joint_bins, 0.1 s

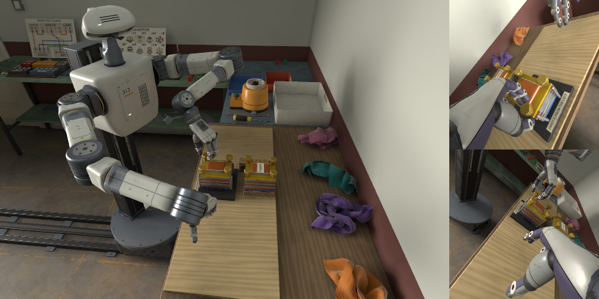R joints 91 34 -91 39 127 -101 -105, 628 -298 142, 0 1 -100, -41 91 0, 96, tips 15 -10 123, 24 103 125, 6 105 125, -10 40 66, -21 39 60. L joints 100 22 -101 123 55 -82 99, 462 -13 134, 2 -2 -100, -99 13 -2, 34, tips 15 -23 124, 24 -71 126, 6 -71 125, -10 -41 66, -21 -39 59. Torso joints 614. Base. Camera 963 -698 807, -41 68 -61, 86 50 -2

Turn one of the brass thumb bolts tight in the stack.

128 128 128 128 128 128 128 255 128 128 128 128 128 128 128 128 128 128 128 128 128 128 128 128 114 129 115 144 105 164 90 128 128 128 128 128 128 128 128 128 128 128 128 128 128 128 128 128 128 128
